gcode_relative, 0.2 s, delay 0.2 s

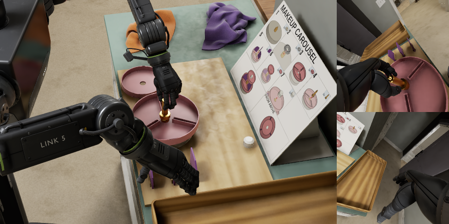R 462 -319 378, 0 0 -100, 100 0 0, 81, tips 13 -10 103, 18 89 104, 3 90 105, -11 90 102, -24 88 86. L 415 165 122, -2 2 -100, -56 83 3, 24, tips 12 -21 104, 20 -58 105, 5 -58 105, -8 -34 55, -18 -33 50. Base. Camera 517 -969 1205, -6 71 -70, 100 8 0

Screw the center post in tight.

T2 G91 G1 X1.0 Y-0.1 Z0.6 A0.1 B-0.5 C21.5 S24.6
